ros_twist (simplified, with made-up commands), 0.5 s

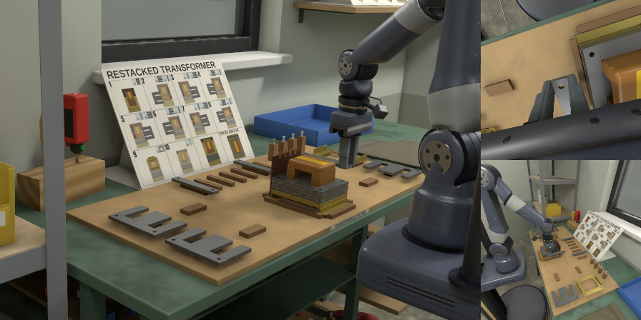R 335 -74 977, 0 1 -100, 0 100 1, 21. Base. Camera -356 1169 1375, 60 -75 -28, -77 -64 6

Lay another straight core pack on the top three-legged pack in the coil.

twist: {linear: {x: -0.047, y: 0.088, z: -0.014}, angular: {x: 0.00, y: 0.00, z: 0.00}}
gripper: {position: 0.000}
cmd_vel: {linear: {x: 0.000, y: 0.000}, angular: {z: 0.000}}
